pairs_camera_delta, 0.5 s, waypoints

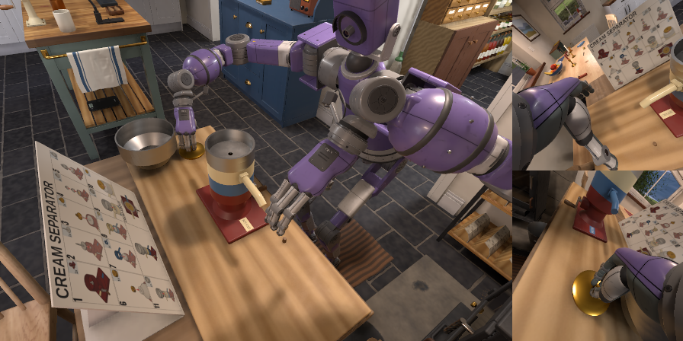R -229 -89 994, -4 73 69, 16 68 -71, 4, tips 16 37 124, 22 56 125, 4 57 126, -13 50 122. L 84 64 523, -4 72 69, 80 -39 46, 96, tips 15 26 115, 21 -119 116, 4 -120 117, -12 -120 113. Base. Camera 667, 4 -73 -69

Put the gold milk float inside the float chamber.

R: position x=+28 y=-10 z=-35 grip=-4 thumb thumb_x=+1 thumb_y=+10 thumb_z=-3 index index_x=-1 index_y=-5 index_z=-2 middle middle_x=+1 middle_y=-6 middle_z=-3 ring ring_x=+0 ring_y=+0 ring_z=+0 | L: thumb thumb_x=-1 thumb_y=+0 thumb_z=+1 index index_x=+0 index_y=-1 index_z=-1 middle middle_x=+0 middle_y=+0 middle_z=+0 ring ring_x=+0 ring_y=-1 ring_z=+0 | base forward=+0 left=+0 turn_left=+0.0
